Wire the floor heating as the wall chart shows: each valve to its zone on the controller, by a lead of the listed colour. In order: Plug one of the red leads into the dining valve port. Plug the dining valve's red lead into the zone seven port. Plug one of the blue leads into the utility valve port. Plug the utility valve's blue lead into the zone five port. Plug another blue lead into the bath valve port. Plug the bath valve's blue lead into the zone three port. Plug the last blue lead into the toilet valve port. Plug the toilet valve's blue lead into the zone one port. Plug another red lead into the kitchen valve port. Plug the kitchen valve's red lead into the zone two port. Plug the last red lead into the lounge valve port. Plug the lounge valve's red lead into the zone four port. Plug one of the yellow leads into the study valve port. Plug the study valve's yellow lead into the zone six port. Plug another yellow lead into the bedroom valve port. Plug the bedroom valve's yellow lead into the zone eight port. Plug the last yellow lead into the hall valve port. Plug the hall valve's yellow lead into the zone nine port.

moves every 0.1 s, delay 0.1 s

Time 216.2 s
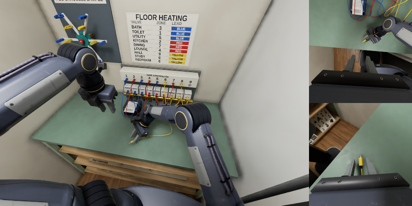C543 R465668345448580470449500586032e530572312 L453586333503599515599500483033e417538255

R501507499 L502499498
R501501499500500500500
hold
hold
hold
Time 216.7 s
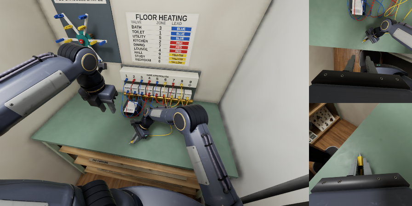C543 R465672345448580469449500586014e530575314 L453586333503599515599500483033e417538255

R502491501500503500500
R505478504500509500500
R513465511500517500500
R522459519500525500500e519464480
R531460528500530500500e521465478
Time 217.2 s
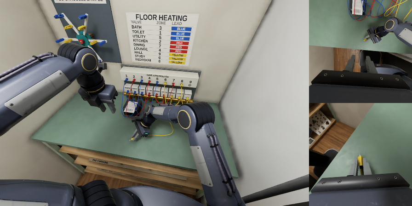C543 R467664348445580477461500592014e534568310 L453586333503599515599500483033e417538255

R537465533500533500500e521470480
R542471537500535500500e519475481
R547473539500536500500e515478482
R551473539500537500500e511481481
R553474538500537500500e506484482
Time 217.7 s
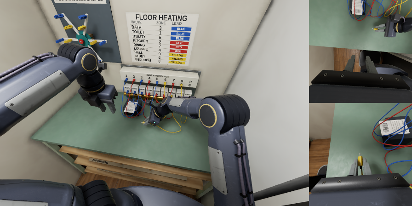C543 R487646366441580513521500598014e544552300 L453586333503599515599500483033e417538255

R555475537500536500500e500487483
R557474536501536500500e494489485
R559474534501537500500
R561475531500537500500
R563475528500536500500
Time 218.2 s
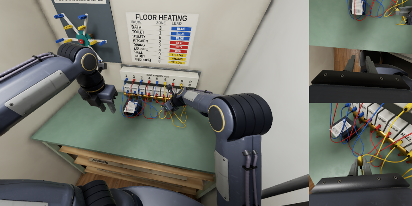C543 R516633386462580547578500562014e544545291 L453586333503599515599500483033e417538255

R564475526500536500500
R563476525500536499500e470512507
R560478524500534499500e471519514
R550484525500528499500e481524522
R538493528500519500500e494528528
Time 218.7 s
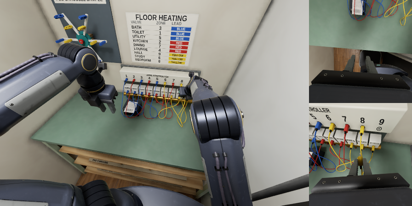C543 R549620401498580560600501502014e532549293 L453586333503599515599500483033e417538255

R523500530500510500500
R514505530
R507505524
R504502517501500500500
R502499510
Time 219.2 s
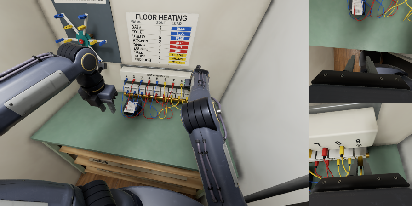C543 R561620416510580559599500483014e533563307 L453586333503599515599500483033e417538254

R501499504
hold
hold
hold
hold
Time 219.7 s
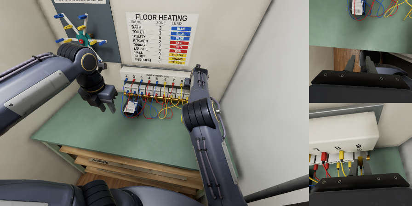C543 R562620419510580559599500483014e535565309 L453586333503599515599500483033e416538254

hold
hold
R501499502
R501500506
R501500508
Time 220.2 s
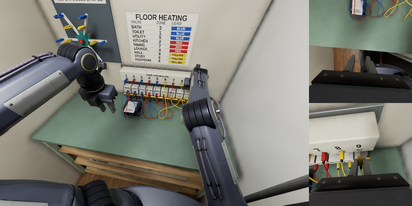C543 R562620419510580559599500483014e535566309 L453586333503599515599500483033e417538254

R502500508
R503499508
R502499509
R502499511
R502499510
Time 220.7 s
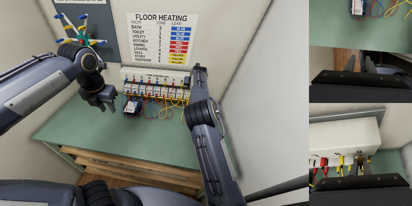C543 R562620424510580559599500483014e538571314 L453586333503599515599500483033e417538255

R502499509
R502499505
R501499502
R500499499
R500499498
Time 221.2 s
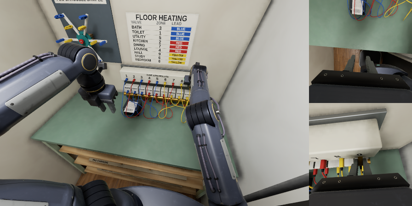C543 R563620426510581558599500483014e540573315 L453586333503599515599500483033e417538255

R500499498
L500499498
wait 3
R500499498
R499499497
hold
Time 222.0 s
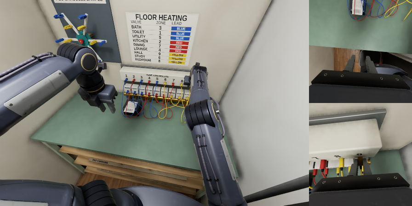C543 R563620425510580559599500483014e538571314 L453586333503599515599500483033e416538254

hold
R500499497500500500518
hold
hold
hold
R500497497
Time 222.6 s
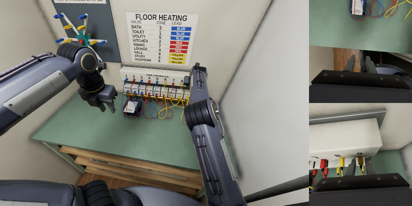C543 R562620425511579560598500483032e538571313 L453586333503599515599500483033e416538254

R499488490
R499476480
R501468467498500500500e491470477
R505466456495500501500e493466471
R512470448493500502500e499465468
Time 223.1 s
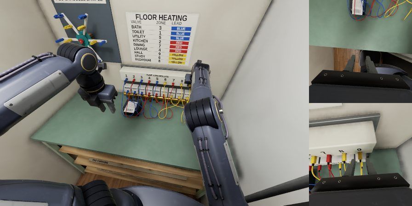C543 R562612417511580559598500483032e535562307 L453586333503599515599500483033e416538254

R519475441491500502500e504466466
R524480437489500502500
R525483436488500502500
R526484435487500502500
R525483435487500502500e511480469
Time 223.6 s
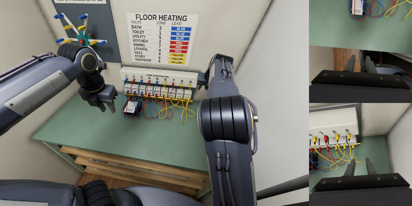C543 R571599387508589546599500483032e537544288 L453586333503599515599500483033e417538255

R525483436487500502500
R525482435487500502500
R525483437488500502500
R524483441488500501500e512489473
R519486451490500501500e509493480
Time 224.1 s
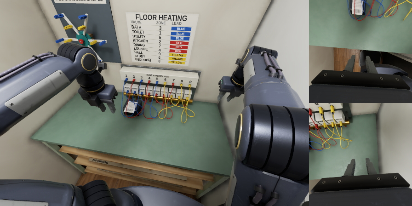C543 R584590355504597526599501483032e545534270 L453586333503599515599500483033e417538255

R514489464493501501500e507495486
R508494480496501500500
R503497491498500500500
hold
hold
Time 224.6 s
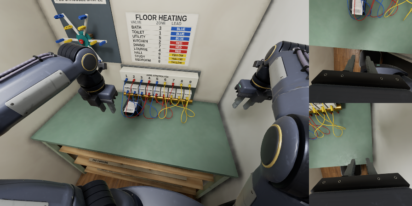C543 R590586339503599516599500483032e548532263 L453586333503599515599500483033e417538255

hold
hold
hold
hold
hold
